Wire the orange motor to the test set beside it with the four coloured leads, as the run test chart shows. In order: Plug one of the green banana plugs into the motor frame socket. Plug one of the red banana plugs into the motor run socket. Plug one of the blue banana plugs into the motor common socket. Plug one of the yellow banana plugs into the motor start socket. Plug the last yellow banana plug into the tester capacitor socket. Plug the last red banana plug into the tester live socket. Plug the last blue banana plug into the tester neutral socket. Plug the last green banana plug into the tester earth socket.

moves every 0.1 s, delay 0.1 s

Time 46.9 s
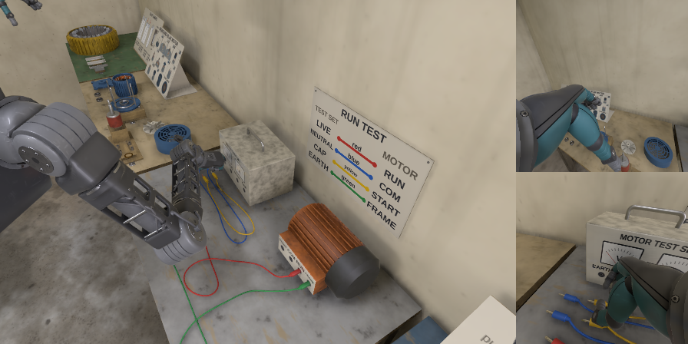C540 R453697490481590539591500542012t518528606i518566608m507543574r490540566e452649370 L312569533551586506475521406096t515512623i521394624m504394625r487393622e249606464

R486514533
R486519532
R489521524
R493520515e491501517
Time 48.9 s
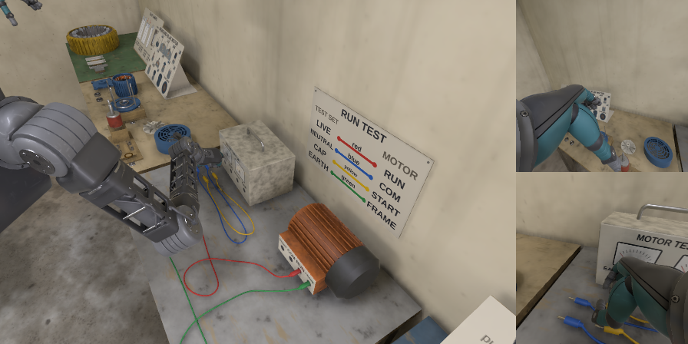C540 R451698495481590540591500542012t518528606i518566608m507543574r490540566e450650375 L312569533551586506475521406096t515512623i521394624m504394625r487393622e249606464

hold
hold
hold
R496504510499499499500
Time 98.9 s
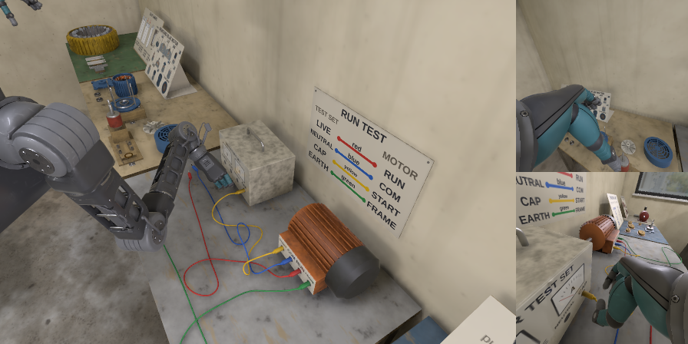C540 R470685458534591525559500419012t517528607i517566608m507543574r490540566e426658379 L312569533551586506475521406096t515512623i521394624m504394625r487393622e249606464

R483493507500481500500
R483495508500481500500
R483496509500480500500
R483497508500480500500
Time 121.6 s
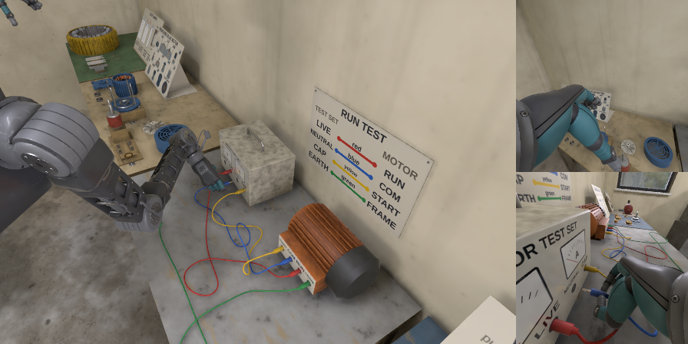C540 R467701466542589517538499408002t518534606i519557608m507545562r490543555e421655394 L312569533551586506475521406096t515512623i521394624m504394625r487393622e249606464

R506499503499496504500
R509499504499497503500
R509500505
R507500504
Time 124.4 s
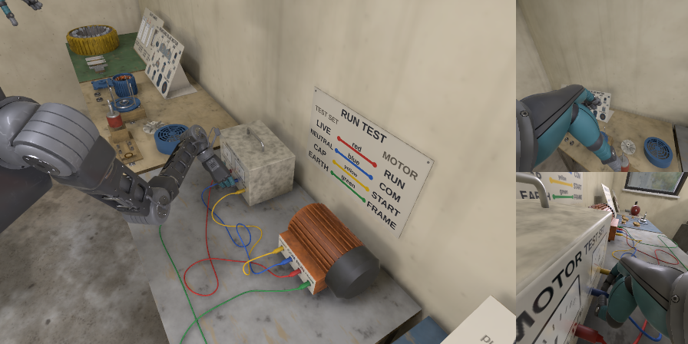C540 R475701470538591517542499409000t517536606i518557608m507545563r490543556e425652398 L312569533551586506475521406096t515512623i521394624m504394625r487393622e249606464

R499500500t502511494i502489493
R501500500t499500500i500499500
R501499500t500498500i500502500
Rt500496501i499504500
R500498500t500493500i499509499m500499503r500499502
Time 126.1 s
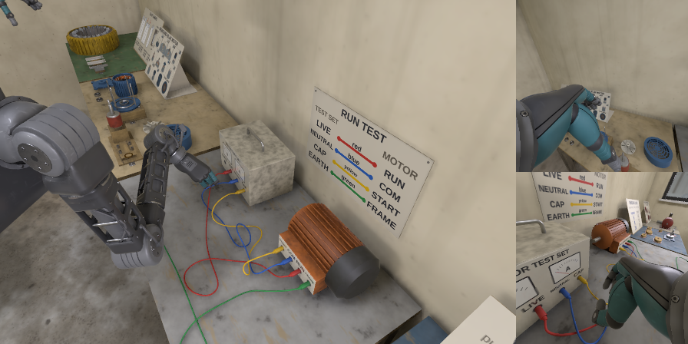C540 R456683454527591531576500435012t517528606i517566608m506543574r490540566e426658368 L312569533551586506475521406096t515512623i521394624m504394625r487393622e249606464

R479497477500481500500e490497455
R479499477499481500500e487494454
R480499476499480499500e494490454
R479500477500480500500e503486454
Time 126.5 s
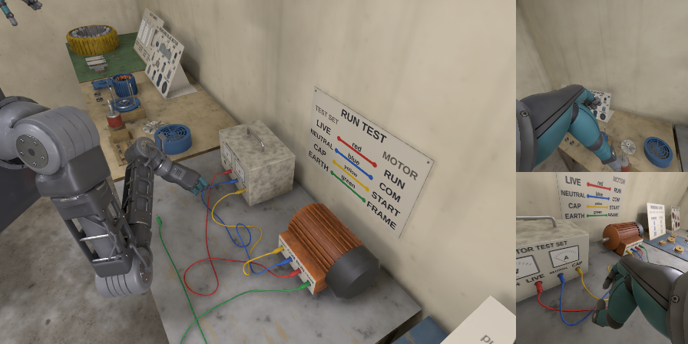C540 R447681445518591537591500458012t517528606i517566608m506543574r490540566e424657350 L312569533551586506475521406096t515512623i521394624m504394625r487393622e249606464

R479502477500481500500e514482456
R479504478500481500500
R480506479500480500500
R479509481500480500500
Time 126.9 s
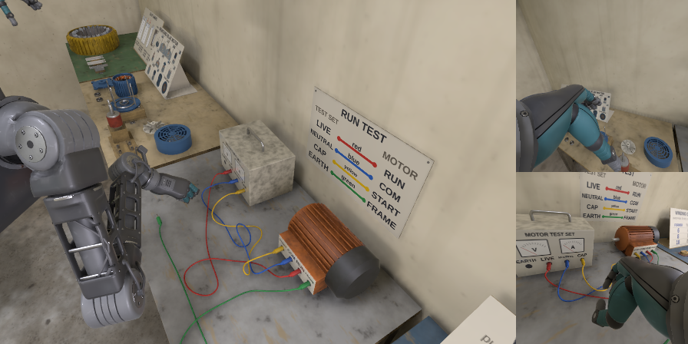C540 R437682435506591541599499488012t517528606i517566608m506543574r490540566e429648328 L312569533551586506475521406096t515512623i521394624m504394625r487393622e249606464

R479512483500480500500
R478516482500481501500e525474475
R479519478500481501500e529471479
R482520476500482500500e533471485
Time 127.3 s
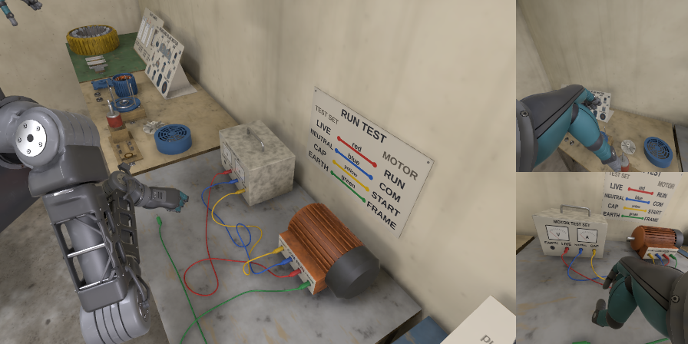C540 R428688427494591541599500515012t517528606i517566608m506543574r490540566e439637317 L312569533551586506475521406096t515512623i521394624m504394625r487393622e249606464

R485519477500484500500e529474489
R488517483500488500500e520481493
R491513488500491500500
R494508494
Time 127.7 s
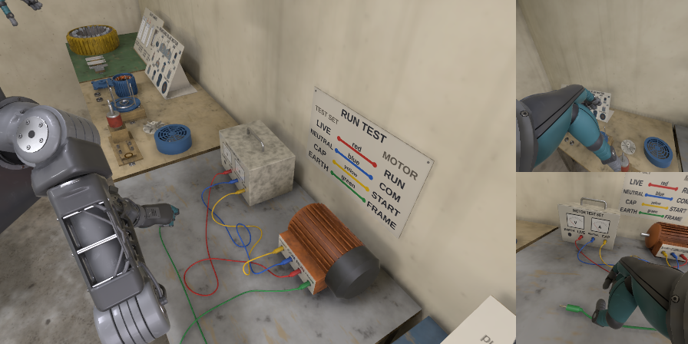C540 R421695419486591539594500535012t517528606i517566608m506543574r490540566e448629314 L312569533551586506475521406096t515512623i521394624m504394625r487393622e249606464

R498503498500498501500
hold
hold
R497504510500498500500
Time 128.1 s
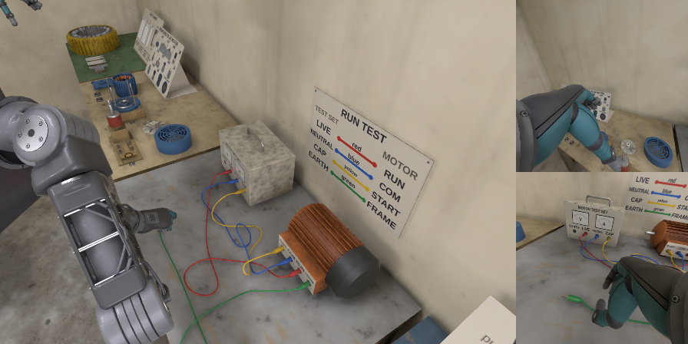C540 R420696418484591538592500538012t517528606i517566608m506543574r490540566e448628314 L312569533551586506475521406096t515512623i521394624m504394625r487393622e249606464

R493509521500496499500
R490516529500496499500
R490520528500496500500
R492521521500497500500
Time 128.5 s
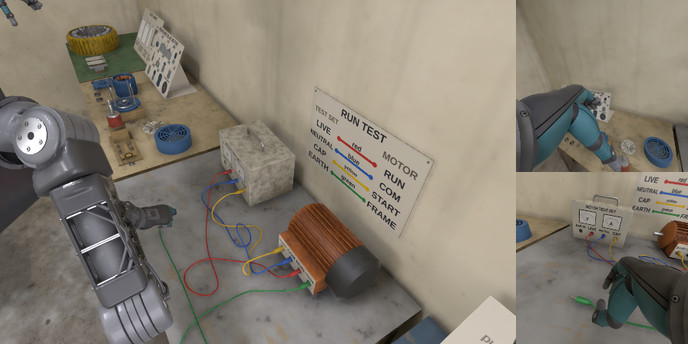C540 R418700425483591538591499542012t517528606i517566608m506543574r490540566e446634318 L312569533551586506475521406096t515512623i521394624m504394625r487393622e249606464

R496520513500498500500e496512513
R498517506
R500514502
R500510499
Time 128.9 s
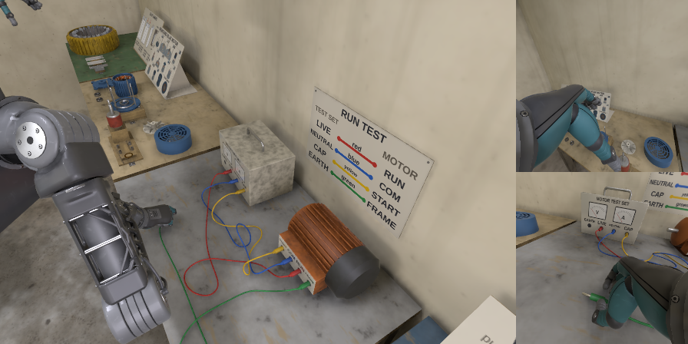C540 R416708431482591537589499545012t517528606i517566608m506543574r490540566e443640324 L312569533551586506475521406096t515512623i521394624m504394625r487393622e249606464

R500508499
hold
Rt500500501
R500503500
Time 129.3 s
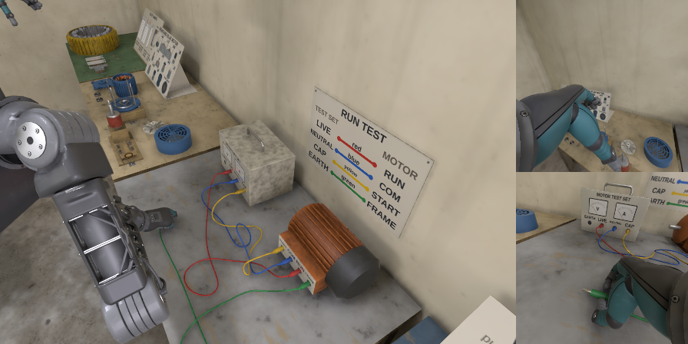C540 R416711431482591537589500545012t518528605i517566607m506543574r490540566e442641324 L312569533551586506475521406096t515512623i521394624m504394625r487393622e249606464

Rt500500502
Rt500504501i501495500
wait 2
Rt499503501i500496501
R501503500i500496501
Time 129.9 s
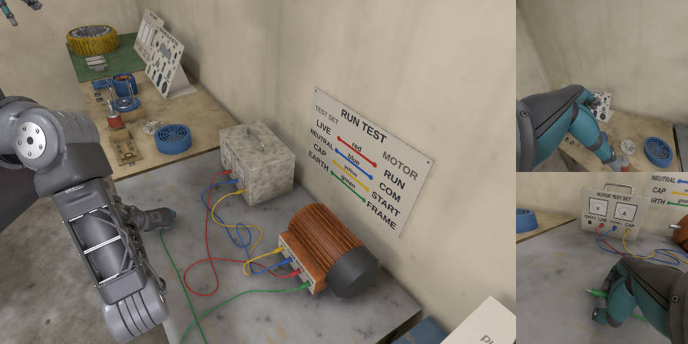C540 R415711431481591537589500545007t518531606i518562607m506543574r490540566e442641324 L312569533551586506475521406096t515512623i521394624m504394625r487393622e249606464

Rt499502501i500495501
Rt499503500i500495500
Rt499500500i500499500
Rt500503498i501497497m500500499r500500499
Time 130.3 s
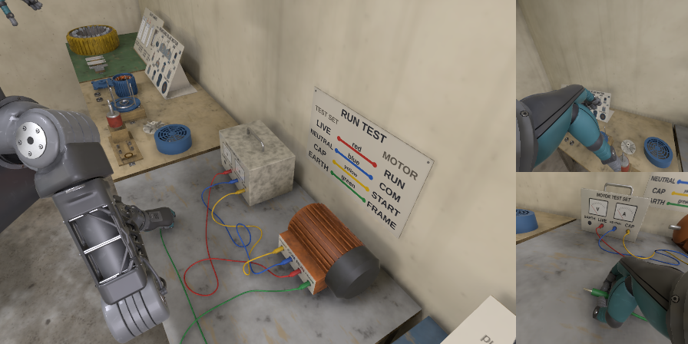C540 R416711431482591537589499545003t518533606i518558608m506543574r490540566e442641324 L312569533551586506475521406096t515512623i521394624m504394625r487393622e249606464

Rt500507497i501493496m500500497r500500497
Rt501510496i502490495
R500499499t500509496m500500497r500500497
R500494499t500510496m500500497r500500497
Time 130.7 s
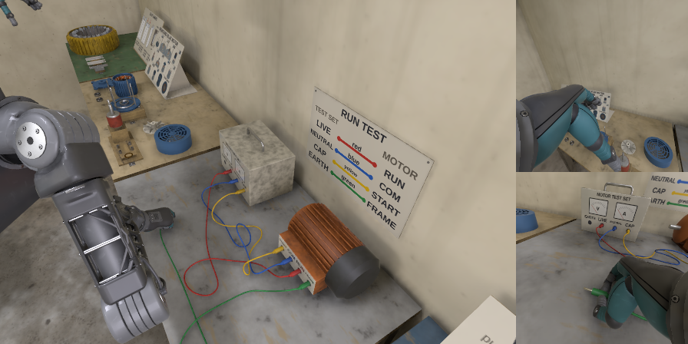C540 R416711431482591537589500545001t519534605i519556607m506543571r490540563e442641324 L312569533551586506475521406096t515512623i521394624m504394625r487393622e249606464

R500487500t500508496i501492496m500500497r500500497
R500483500t500505498i500495498m500500497r500500497
R501488500t500504498i500496498m500500497r500501497
Rm500500497
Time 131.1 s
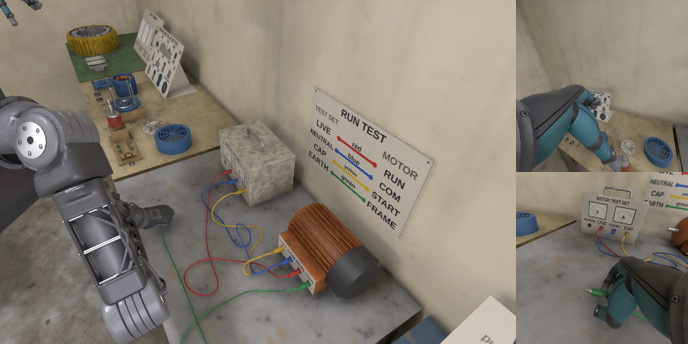C540 R416707431482591537589500545001t518534606i519557607m506543568r490540560e442640324 L312569533551586506475521406096t515512623i521394624m504394625r487393622e249606464

R500500500m500500497r500501498
Rt501504498m500501498r500501498
hold
hold
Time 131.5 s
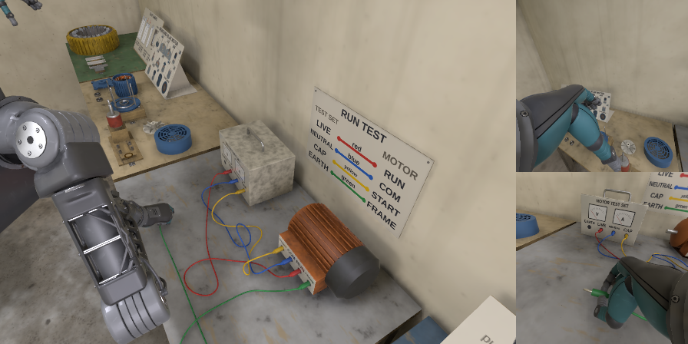C540 R416705431482591537589500545001t518534606i519557608m506544564r490542557e443640323 L312569533551586506475521406096t515512623i521394624m504394625r487393622e249606464

R502492504500503500500m500501499r499502499
R504483510500508500500e492508506
R507477517500514500500e483515512
R509476522500518500500e474521517
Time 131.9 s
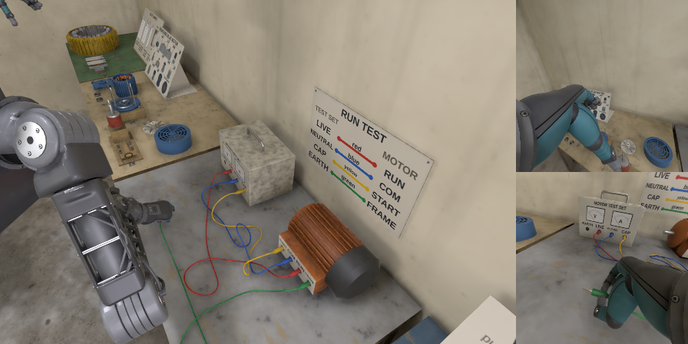C540 R417701434485591538592500538002t518534606i519557608m506545563r489544555e439643326 L312569533551586506475521406096t515512623i521394624m504394625r487393622e249606464

R509478524500520500500e468524522
R509483524500520500500e467524527
R510489524500520500500e468522531
R510493524501520500500e469520534
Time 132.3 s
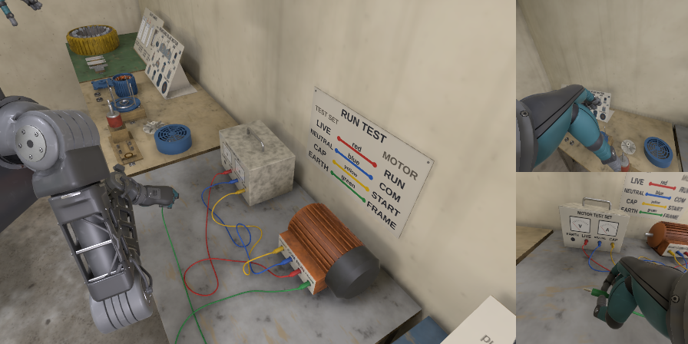C540 R421694442494591541599500515002t518534606i519557608m506545563r489544555e430650333 L312569533551586506475521406096t515512623i521394624m504394625r487393622e249606464

R510496524501520500500e476517538
R509498524500520500500e488514543
R510499525500520500500e489511545
R511499526500520500500e483508543
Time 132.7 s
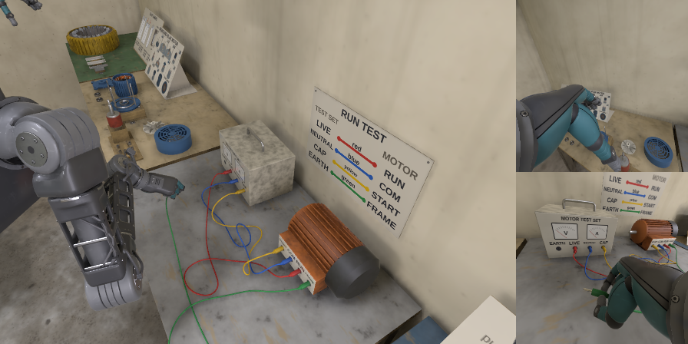C540 R426692453507591541599500483002t518534606i519557608m506545563r489544555e420658353 L312569533551586506475521406096t515512623i521394624m504394625r487393622e249606464

R510501525500520500500e479506543
R510501526500520500500
R511502526500520500500
R512502527501520500500
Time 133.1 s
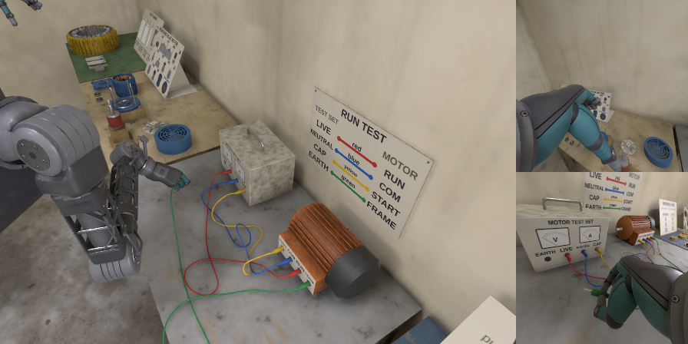C540 R430692462517591538591500459002t518534606i519557608m506545563r489544555e413660366 L312569533551586506475521406096t515512623i521394624m504394625r487393622e249606464

R511504527501520500500e497494548
R511504528500520500500e509491550
R514504529500520500500t501505497i501494497e514487551
R515505529500520500500t501506497i501493497e513484551
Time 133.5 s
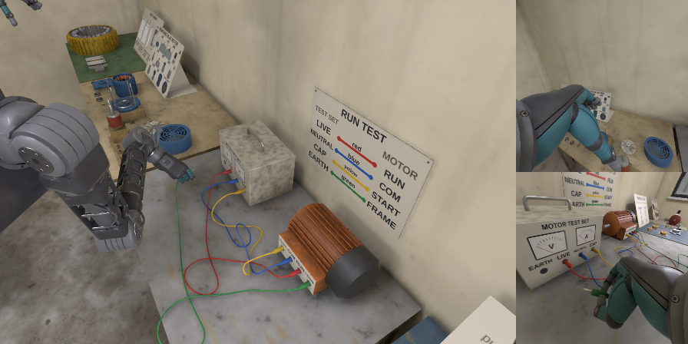C540 R436694475529591531574500432002t518534606i519557608m506545563r489544555e413656390 L312569533551586506475521406096t515512623i521394624m504394625r487393622e249606464

R517508529500520500500t501507496i502492496e514479551
R520509530500520500500t501508496i502491496e514474551
R524511529501518501500t501510495i502491495e515470549
R526512526501515501500i501490494e514469544
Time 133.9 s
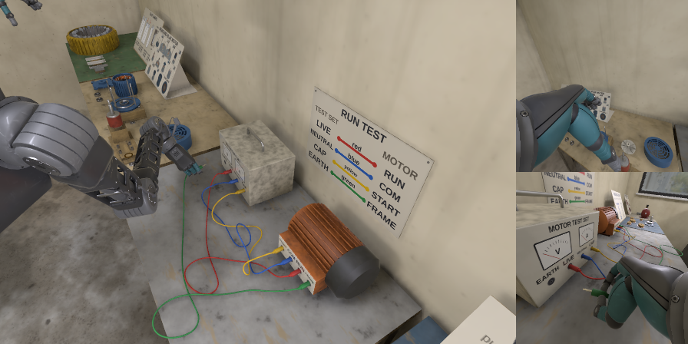C540 R444697486537590522552499414002t518534606i520556608m506545563r489544555e419646412 L312569533551586506475521406096t515512623i521394624m504394625r487393622e249606464

R525511518500510501500e510472535
R519509512500506501500e507478525
R510506506500503501500e505487513
R504503502500501500500t501508496i501492496
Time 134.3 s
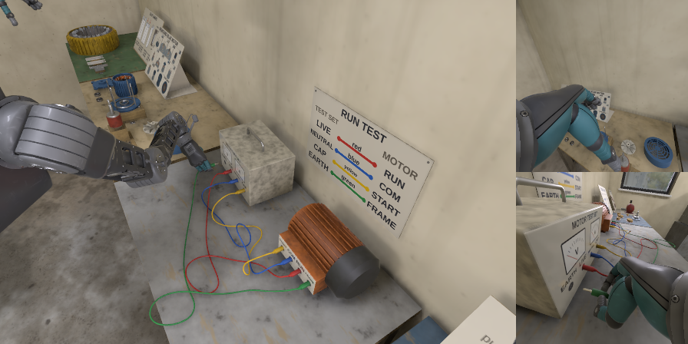C540 R452701493539590517540500408001t518534606i519556607m506545563r489544555e422638422 L312569533551586506475521406096t515512623i521394624m504394625r487393622e249606464

Ri501493497
R500500500t501504498i501496498
hold
R502499501
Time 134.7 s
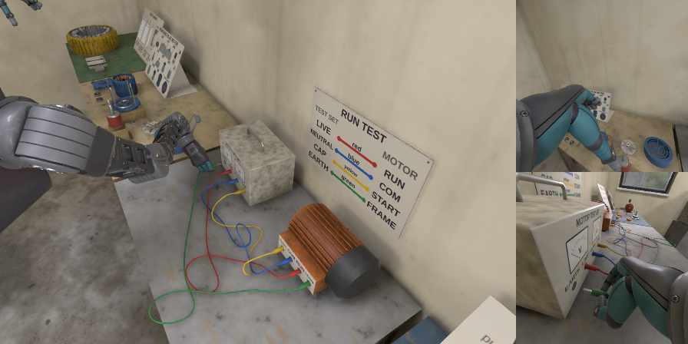C540 R453702493539590517539500408002t518534606i519557608m506545563r489544555e422636423 L312569533551586506475521406096t515512623i521394624m504394625r487393622e249606464

R505498502499498502500
R508498503499497503500
R509499504
R508500504
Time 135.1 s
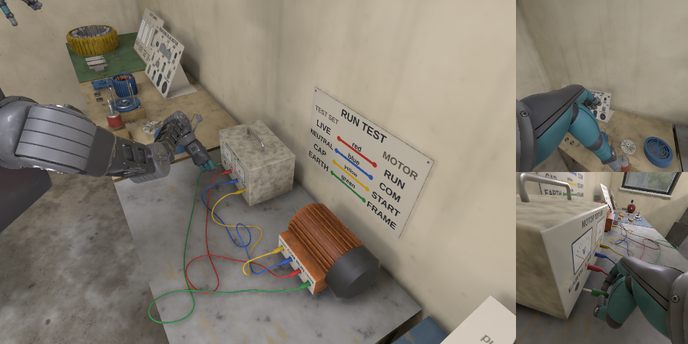C540 R455701494537591517541500409002t518534606i519557608m506545563r489544555e423636423 L312569533551586506475521406096t515512623i521394624m504394625r487393622e249606464

R507500504
R506499503
hold
hold
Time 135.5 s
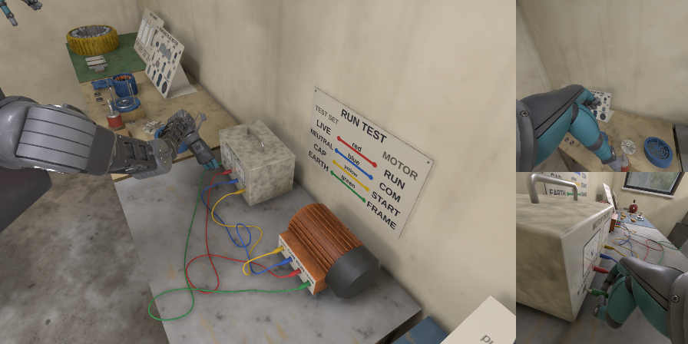C540 R458701496536592517542500409002t518534606i519557608m506545563r489544555e424634425 L312569533551586506475521406096t515512623i521394624m504394625r487393622e249606464

hold
R502500502500500499500t501505498i501494497
R504500503501501498500t501508496i502491495r500499501
R506499504t501509496
